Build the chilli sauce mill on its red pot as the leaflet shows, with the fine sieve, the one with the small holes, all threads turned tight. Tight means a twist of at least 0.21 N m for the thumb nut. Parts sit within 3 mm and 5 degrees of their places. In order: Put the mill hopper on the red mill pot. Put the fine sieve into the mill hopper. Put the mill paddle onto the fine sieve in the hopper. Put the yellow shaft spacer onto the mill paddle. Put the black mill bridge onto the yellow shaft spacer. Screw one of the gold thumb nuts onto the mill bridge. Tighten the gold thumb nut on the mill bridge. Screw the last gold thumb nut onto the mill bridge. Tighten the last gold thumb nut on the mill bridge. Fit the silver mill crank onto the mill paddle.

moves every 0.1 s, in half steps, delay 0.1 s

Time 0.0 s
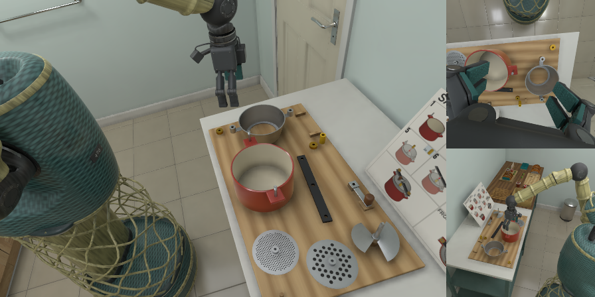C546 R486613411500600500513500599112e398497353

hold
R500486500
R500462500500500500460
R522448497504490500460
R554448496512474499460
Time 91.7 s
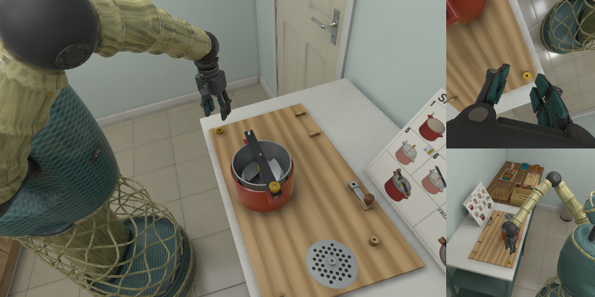C546 R467653442499600500408500538052e441532345

R486580532502478500500e533546543
R490566517502488500500e524536530
R495546507502494500500
R498522500
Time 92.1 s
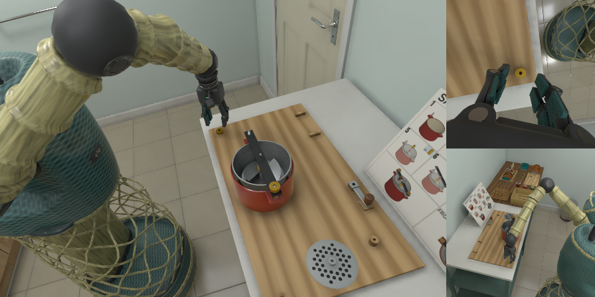C546 R465668447499600500403499524052e446540352

hold
hold
hold
R500500502
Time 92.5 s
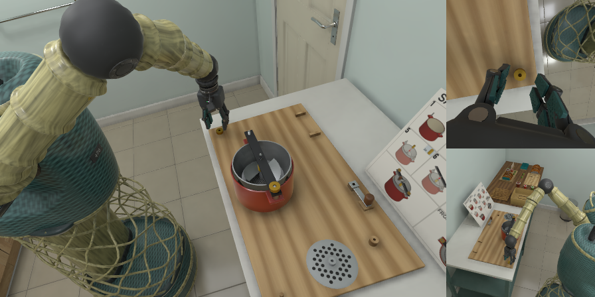C546 R464670447499600501403499524052e446540352

hold
R500500500
hold
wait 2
R502520500
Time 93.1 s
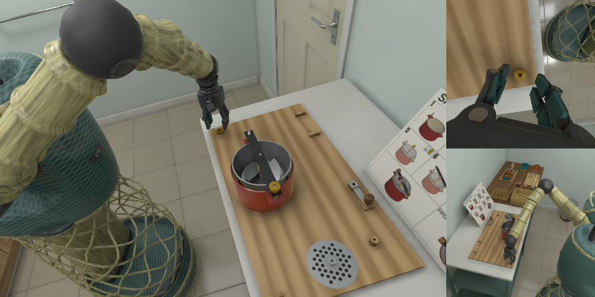C546 R465670447499600501403499524052e446540352

R502538498
R502544498
R500534500
R498520500
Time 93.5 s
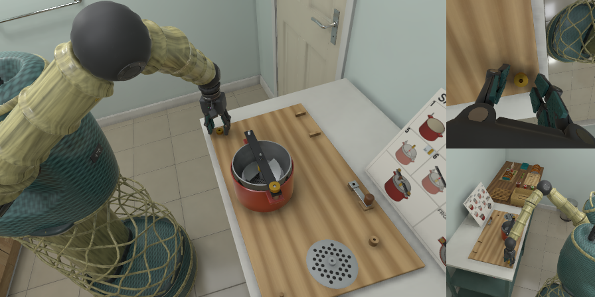C546 R465679447499600501403499524052e448544355

hold
hold
R500498500498500500460
R500500500498500500460
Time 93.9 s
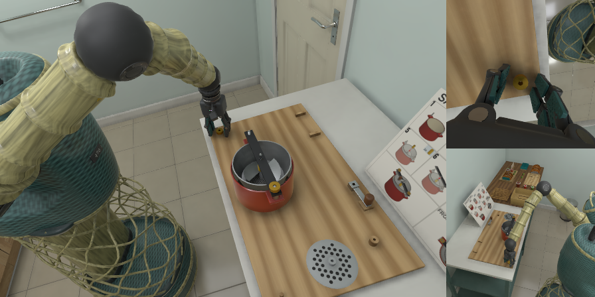C546 R465679447499600500403499524047e448544356

R500500500500500500460
R500500500500500500473
hold
hold
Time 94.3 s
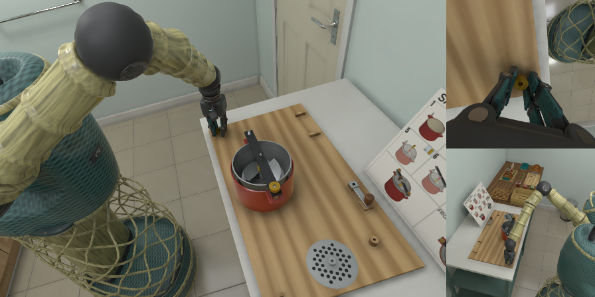C546 R465679447499600500403499524023e448544356

R500472500e496490482
R504440496500494500500e488478467
R510412485500480500500e486472445
R517400472500462500500e488478427
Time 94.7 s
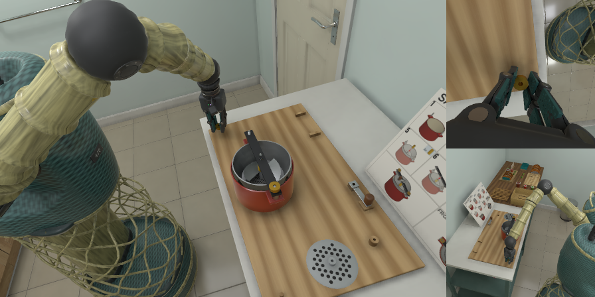C546 R466668446500600500401500517023e446540349

R527402459500442500500e496492410
R535416450500426500500e501510403
R540430443500418500500e505524405
R542444441498416500500e506530413
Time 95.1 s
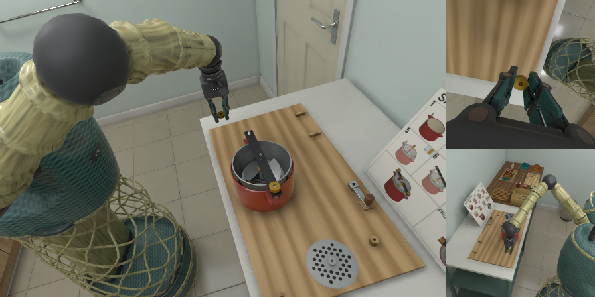C546 R473649436500600501406500467023e446541329

R542454441498416500500e507534421
R540462441498414500500e505536425
R542464441500414500500e504536429
R542466441500414500500e502536433
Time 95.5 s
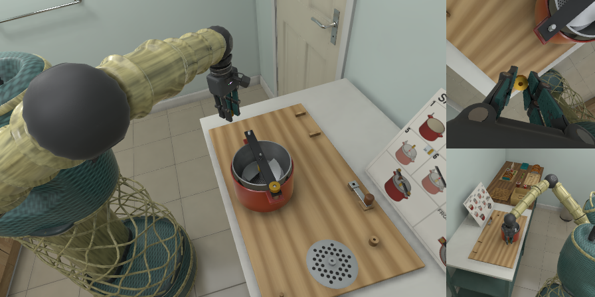C546 R482640423500600501444500417023e447549312

R540470443498414500500e501536439
R538476443498416500500e500538446
R538486445500420500500e500538450
R535500450500426500500e501538456
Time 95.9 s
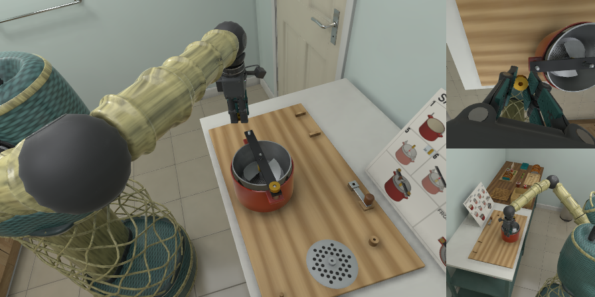C546 R490635411499600501502501400023e447557300

R524516465500448498500e503530471
R514524482500472500500e504524485
R505518493498488500500e506516495
Re502504500
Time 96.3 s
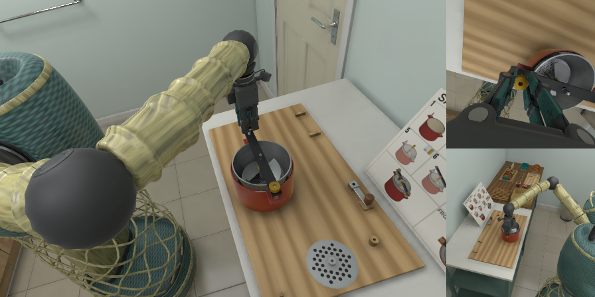C546 R494639405499600500529500404023e448563295

hold
hold
hold
hold
hold
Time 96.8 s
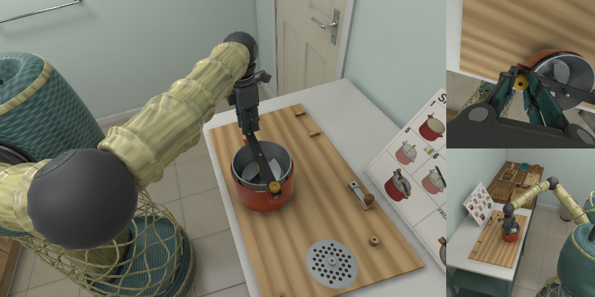C546 R494639405499600500529500404023e448562296

R498504500
R498508500502500500500
R498510500
R500510500
R500510500
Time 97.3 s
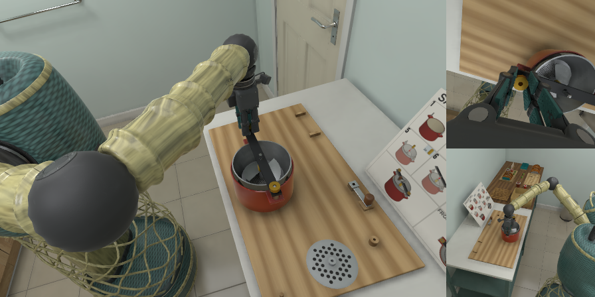C546 R494641405499600501529501404023e448563295

R500510500
R498510500
R498508500
R500504502
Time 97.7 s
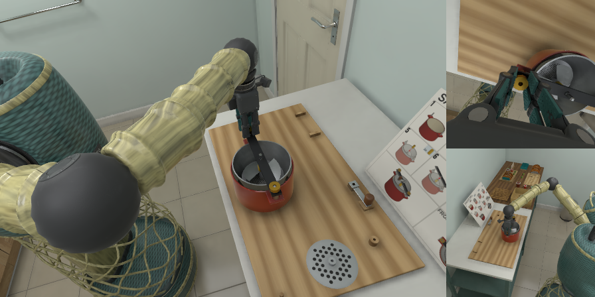C546 R494643405499600501528501404023e448564295

hold
hold
R500502500500544500500e496490504
R500502500500588500500
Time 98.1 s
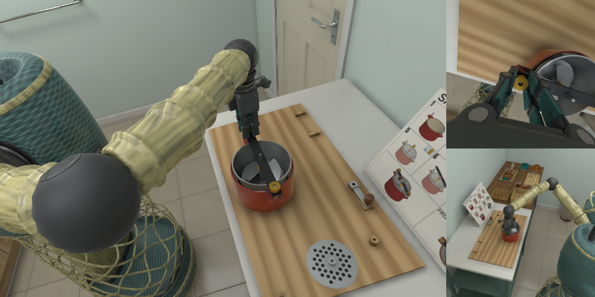C546 R494643405499600501507501400023e448563295

R500502500500604500500e489464513
R498500498500606502500
R498500498500608502500e488462516
R498500498498606500500
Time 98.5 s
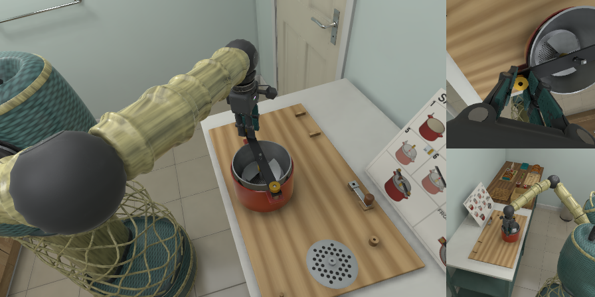C546 R494643405499600501434501425023e445555298

R498500498498608500500e484456522
R496500498498610502500
R496500498498612502500e481452526
R494500499498612502500
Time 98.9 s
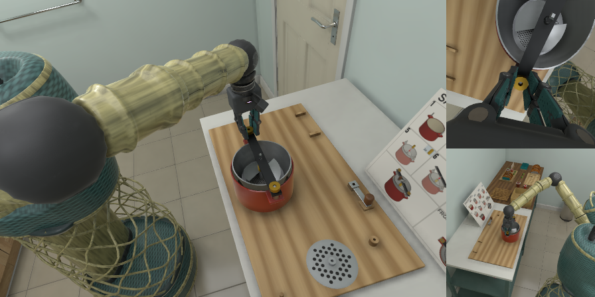C546 R494643405500600501401500486023e442545303

R494500499498612502500e478448535
R494500499498612502500
R492500499498612502500e475448543
R492500501498612502500e473450547
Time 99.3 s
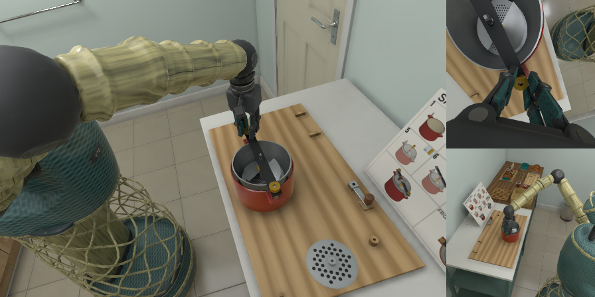C546 R494643405500600501430500571023e437534311

R492500501500612502500e472448554
R492500503500610502500e469446560
R492498503500612504500e469448564
R492498503500612504500e468452568
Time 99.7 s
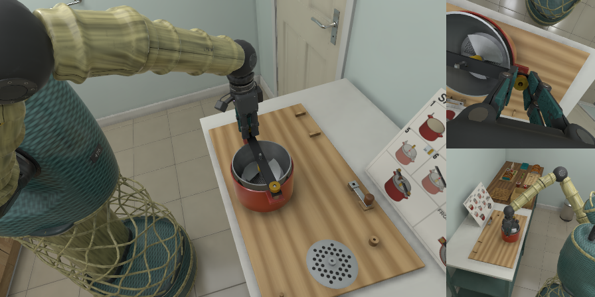C546 R494643405500600501495499600023e430522323

R493498505498610502500e466454574
R493498505498610502500e465458579
R493500507500612502500e463460583
R495500507500612502500e464464587
